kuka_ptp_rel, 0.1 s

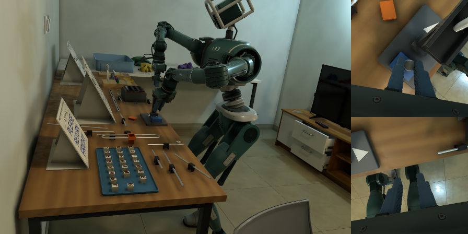R joints 116 45 -115 127 101 -75 77, 349 -161 157, 0 -1 -100, -1 -100 1, 25. L joints 86 45 -101 124 71 -55 21, 394 69 80, 19 -39 -90, -88 -47 1, 17. Torso joints 352. Base. Camera 797 1496 509, -32 -90 -30, -95 30 11

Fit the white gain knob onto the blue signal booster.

L: PTP_REL {A1 -0.11, A2 -0.04, A3 -0.04, A4 -0.26, A5 0.00, A6 0.13, A7 -0.21}
L: GRIP(0.0)
